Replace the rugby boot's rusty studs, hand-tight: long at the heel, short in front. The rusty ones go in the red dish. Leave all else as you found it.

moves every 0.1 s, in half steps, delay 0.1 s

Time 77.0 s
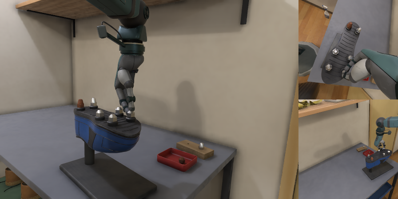C510 R487529377519580442474561575000t515536624i516558625m507543570e456468303

R521502492500620500500
R520502489500620500500t501504499
R517502485502618499500
R512502482500618500500
R509502481500616500500
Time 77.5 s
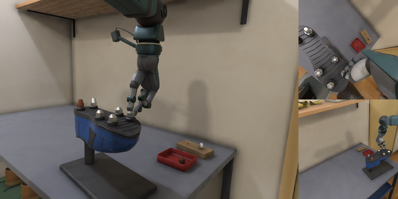C510 R490529376459580456554560559000t516536624i516558625m507543570e459467300

R505502480500614500500
R501502479500612500500
R497502480500610500500
R493500481500608500500
R491502484500606500500
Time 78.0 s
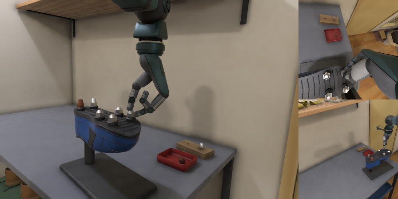C510 R491529374441580512578560485000t516535624i516557625m507543570e455463291

R488502487498604501500
R487502489498602501500
R485502492500602500500
R484502494500600500500
R483502498498600501500
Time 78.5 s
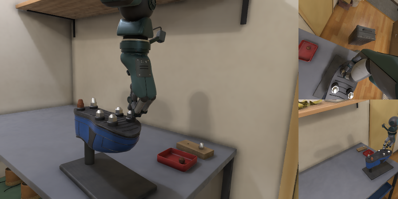C510 R489529373474580555534560428000t515535624i516557625m507543570e450461284

R484502500498592501500
R490502501500558500500
R496502501500522500500
hold
hold
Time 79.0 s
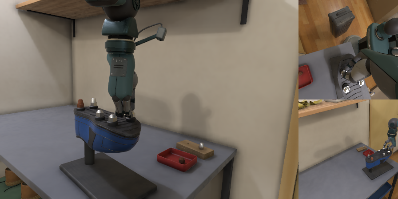C510 R488529372511580559485560422000t515535624i516557625m507543570e449461283

R501498502t501504499i500498499
R501496502500492500500t500501500i500499500
R506496500500460500500t500499500i500501500
R512498499500424500500t500496500i500503500
R516500500500406500500t500494500i500504500
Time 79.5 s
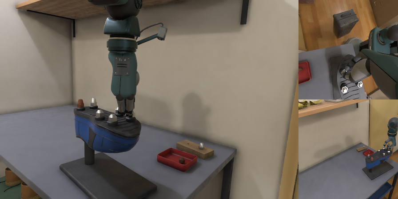C510 R488529372500580560500560420001t515535624i516558625m507543570e449461283

R518500504500402500500t500494500i499507500m500500502
R514500507500400500500
R513500509500398500500m500500502
R512500513500396500500t500498501m500500502
R510500514500394500500m499500502
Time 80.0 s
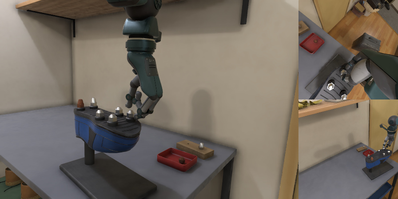C510 R490529373453580537562560450011t515529624i515565625m507543572e452462286

R507500517502392499500m499500502
R503500518502392499500
R499500519500390500500m500500501
R494500518500386500500
R492500517500384500500
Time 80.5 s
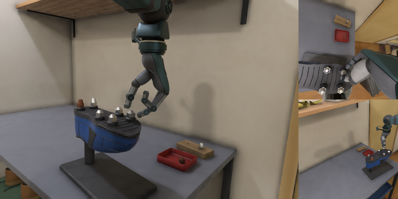C510 R491529376443580481576561524013t515527625i515566625m506543574e457465295

R487500514500384500500
R485500512500382500500
R482500509500380500500
R483500505500380500500
R482500501500380500500
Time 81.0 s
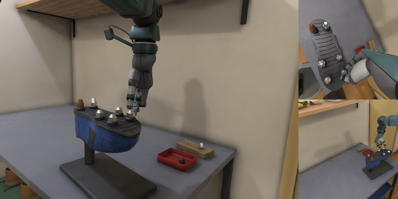C510 R489529377488580441515561578013t515527625i515566625m506543574e458468303

R480500495500380500500
R481500491500382500500
R484500488500384500500
R486500485500384500500i500501501
R488500485500384500500
